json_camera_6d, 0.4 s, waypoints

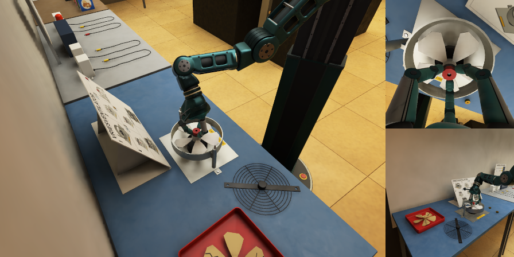R 13 7 848, 3 69 72, -53 -60 60, 30, tips 0 -24 152, 18 11 153, -22 12 153. Base. Camera 717, -4 -69 -72
{"arm": {"position": [0.013, 0.007, 0.848], "rotation": [-0.846, 0.405, -0.347, -0.532, -0.602, 0.595], "gripper": 0.030, "thumb": [0.000, -0.024, 0.152], "index": [0.018, 0.011, 0.153], "middle": [-0.022, 0.012, 0.153]}, "base": [0.000, 0.000, 0.000]}

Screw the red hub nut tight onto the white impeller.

{"arm": {"position": [0.014, 0.007, 0.847], "rotation": [-0.959, 0.227, -0.171, -0.282, -0.689, 0.668], "gripper": 0.012, "thumb": [0.000, -0.020, 0.152], "index": [0.013, 0.008, 0.151], "middle": [-0.017, 0.010, 0.151]}, "base": [0.000, 0.000, 0.000]}
